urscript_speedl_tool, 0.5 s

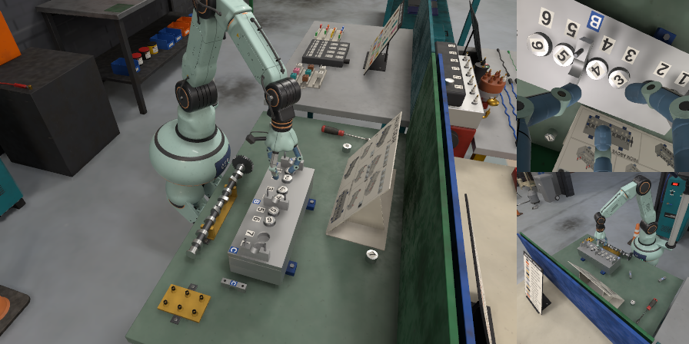R 52 715 820, -1 100 -8, 44 7 89, 49, tips 0 -32 147, 29 16 147, -28 16 146. Base. Camera 945, -1 66 75, 100 2 0

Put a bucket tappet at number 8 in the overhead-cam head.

speedl(in_tool([-0.040, 0.233, -0.015, 0.09, -0.06, 0.31]), a=5)
rq_move(168)
set_thumb([0.000, 0.000, 0.000])
set_index([0.000, 0.000, 0.000])
set_middle([0.000, 0.000, 0.000])
set_base([0.000, 0.000, 0.000])
